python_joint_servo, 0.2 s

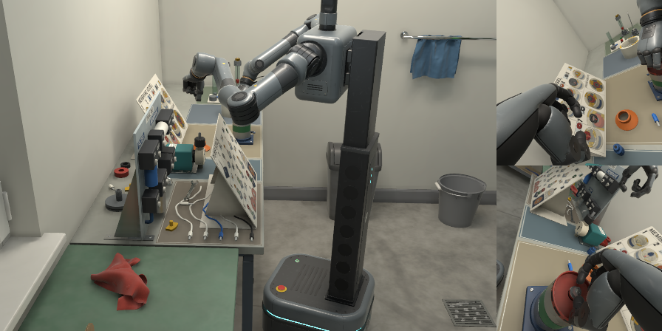R joints 57 80 -82 119 104 -30 -41, 469 -177 128, 0 3 -100, 25 97 3, 10, tips 17 28 107, 26 64 109, 6 44 75, -13 40 67. L joints 26 64 -30 129 57 -57 19, 540 137 284, 12 -10 -99, -75 65 -15, 11, tips 17 -27 108, 26 -66 110, 6 -43 75, -13 -40 66. Torso joints 754. Base. Camera -447 2035 949, 34 -85 -41, -93 -37 1
right.servo_j([0.997, 1.400, -1.439, 2.083, 1.811, -0.528, -0.707])
right.gripper.move(0.010)
right.move_thumb(0.017, 0.028, 0.107)
right.move_index(0.026, 0.064, 0.109)
right.move_middle(0.006, 0.044, 0.075)
right.move_ring(-0.013, 0.040, 0.067)
left.servo_j([0.455, 1.122, -0.530, 2.257, 0.993, -0.996, 0.329])
left.gripper.move(0.011)
left.move_thumb(0.017, -0.027, 0.108)
left.move_index(0.026, -0.066, 0.110)
left.move_middle(0.006, -0.043, 0.075)
left.move_ring(-0.013, -0.040, 0.066)
torso.move(0.754)
base.move(0.000, 0.000, 0.000)

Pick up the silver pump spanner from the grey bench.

right.servo_j([0.939, 1.318, -1.301, 1.962, 2.003, -0.762, -1.068])
right.move_index(0.025, 0.065, 0.109)
right.move_ring(-0.013, 0.040, 0.066)
left.servo_j([0.456, 1.122, -0.530, 2.254, 0.996, -0.995, 0.327])
